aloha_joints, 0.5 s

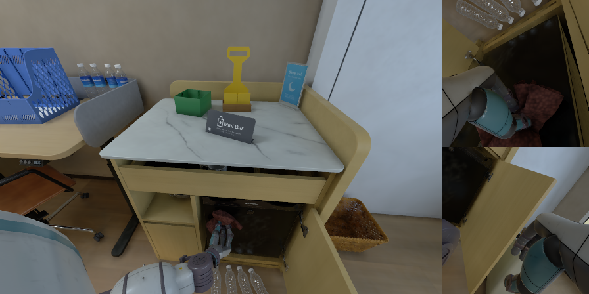R joints -28 7 5 126 -7 0 15, 259 -253 443, 42 0 -91, 91 1 42, 40, tips 21 28 153, 30 88 154, 6 88 155. L joints 16 30 -19 113 -37 -40 -78, 597 329 480, 87 49 8, -31 40 86, 0, tips 37 -43 154, 30 -72 157, 5 -54 151. Torso joints 264. Base. Head 40 34. Camera 250 57 1230, 63 53 -56, 64 -77 0
[0.288, 0.520, -0.333, 1.965, -0.652, -0.692, -1.360, 0.00, 0.037, -0.043, 0.154, 0.030, -0.072, 0.157, 0.005, -0.054, 0.151, -0.485, 0.115, 0.085, 2.202, -0.128, 0.005, 0.262, 0.34, 0.021, 0.028, 0.153, 0.030, 0.088, 0.154, 0.006, 0.088, 0.155, 0.264, 0.000, 0.000, 0.000, 0.699, 0.600]

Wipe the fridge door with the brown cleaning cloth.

[0.445, 0.456, -0.426, 1.956, -0.586, -0.819, -1.470, 0.00, 0.028, -0.087, 0.134, 0.027, -0.034, 0.141, 0.007, -0.048, 0.147, -0.484, 0.115, 0.084, 2.202, -0.128, 0.003, 0.261, 0.34, 0.022, 0.027, 0.153, 0.030, 0.088, 0.154, 0.006, 0.088, 0.155, 0.264, 0.000, 0.000, 0.000, 0.698, 0.600]
